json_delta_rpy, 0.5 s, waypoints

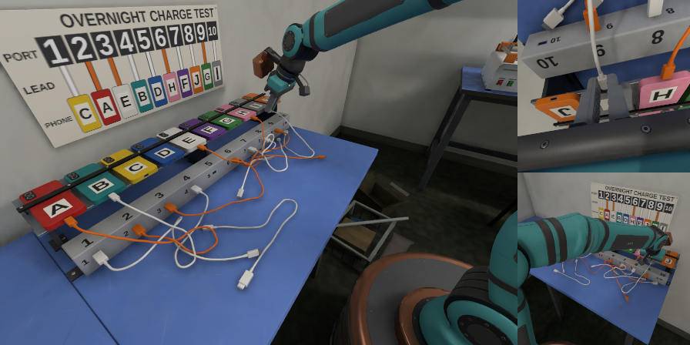R 525 -541 113, 37 -25 -90, 55 84 -1, 11. Camera 526 227 403, 5 -80 -59, -100 -4 -2

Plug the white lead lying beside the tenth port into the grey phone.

{"arm": {"position": {"x": 8.7, "y": -5.3, "z": -0.6}, "rotation": {"roll": -0.2, "pitch": -0.3, "yaw": 0.0}, "grip": 0.00}}
